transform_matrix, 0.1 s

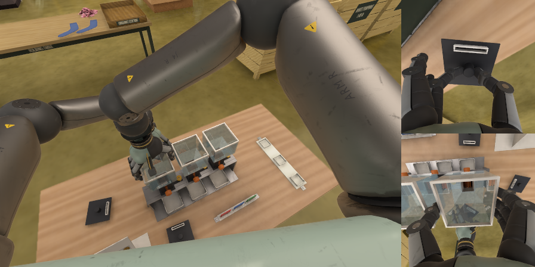R 402 117 342, 0 -1 -100, -35 94 0, 99, tips 0 -61 145, 23 55 146, 0 55 147, -23 55 147. L 600 163 151, 0 0 -100, 36 93 0, 16, tips 0 19 144, 23 -81 144, 0 -15 146, -23 -78 145. Base. Camera 130 -7 865, 59 -7 -80, -12 -99 0
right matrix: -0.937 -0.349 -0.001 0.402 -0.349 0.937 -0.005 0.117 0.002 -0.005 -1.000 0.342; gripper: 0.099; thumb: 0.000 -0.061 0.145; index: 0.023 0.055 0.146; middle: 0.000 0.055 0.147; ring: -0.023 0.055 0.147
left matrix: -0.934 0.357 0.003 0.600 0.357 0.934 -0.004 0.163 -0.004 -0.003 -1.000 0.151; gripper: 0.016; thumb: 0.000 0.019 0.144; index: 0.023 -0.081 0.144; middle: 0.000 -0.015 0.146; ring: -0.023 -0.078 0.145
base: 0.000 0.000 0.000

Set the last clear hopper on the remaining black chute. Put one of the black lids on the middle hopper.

right matrix: -0.937 -0.349 -0.001 0.402 -0.349 0.937 -0.005 0.117 0.002 -0.004 -1.000 0.342; gripper: 0.100; thumb: 0.000 -0.062 0.145; index: 0.023 0.056 0.146; middle: 0.000 0.056 0.147; ring: -0.023 0.056 0.147
left matrix: -0.953 0.303 0.002 0.597 0.303 0.953 -0.004 0.149 -0.003 -0.003 -1.000 0.201; gripper: 0.001; thumb: 0.000 0.005 0.139; middle: 0.000 0.005 0.137
